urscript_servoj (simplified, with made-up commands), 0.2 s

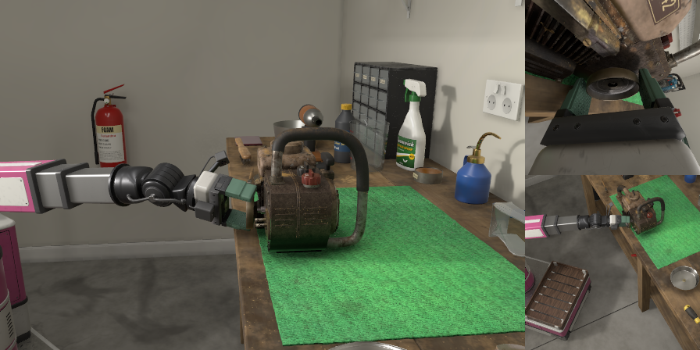R joints -18 97 56 106 20 -18 96, 769 283 70, 90 40 -18, 32 -34 88, 75. Camera 1349 -369 387, -61 74 -28, 77 64 0
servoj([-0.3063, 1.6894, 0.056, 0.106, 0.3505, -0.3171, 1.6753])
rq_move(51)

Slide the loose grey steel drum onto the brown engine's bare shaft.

servoj([-0.3120, 1.6897, 0.059, 0.109, 0.3354, -0.3147, 1.6906])
rq_move(79)
